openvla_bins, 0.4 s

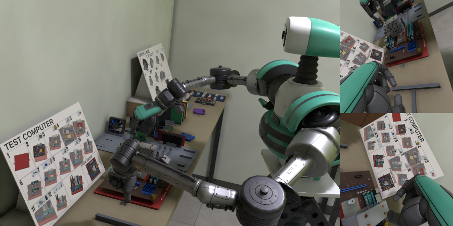R -112 80 1319, -24 84 49, -92 -3 -39, 11, tips 15 28 124, 15 66 126, 7 44 74, -10 40 66, -21 39 59. L -126 245 1017, -9 93 36, 15 37 -92, 8, tips 18 -30 107, 18 -64 108, 7 -44 74, -10 -41 66, -22 -39 60. Base. Camera 1565, 10 -93 -35

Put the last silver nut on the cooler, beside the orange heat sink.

109 137 210 79 168 138 31 128 128 128 128 128 128 128 128 128 128 128 128 128 128 128 128 128 128 128 128 128 21 128 128 128 128 128 128 128 128 128 128 128 128 128 128 128 128 128 128
